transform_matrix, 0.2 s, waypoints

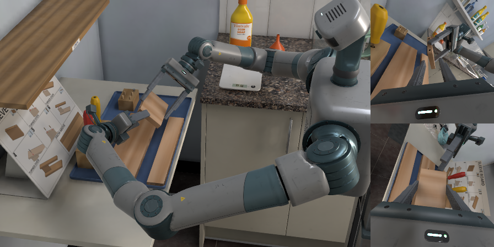R 628 -222 155, 49 65 -59, 75 3 66, 90. L 650 -122 170, -28 -92 -28, -67 -2 74, 45. Base. Camera 201 1258 1136, 17 -81 -56, -98 -21 0
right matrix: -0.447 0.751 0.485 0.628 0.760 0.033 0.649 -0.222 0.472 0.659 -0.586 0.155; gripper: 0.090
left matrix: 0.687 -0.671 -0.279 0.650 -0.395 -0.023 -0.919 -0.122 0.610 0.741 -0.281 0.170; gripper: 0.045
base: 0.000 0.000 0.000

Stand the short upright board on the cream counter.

right matrix: -0.459 0.741 0.490 0.626 0.755 0.035 0.654 -0.216 0.468 0.671 -0.576 0.157; gripper: 0.080
left matrix: 0.687 -0.671 -0.278 0.650 -0.395 -0.024 -0.918 -0.123 0.610 0.741 -0.281 0.170
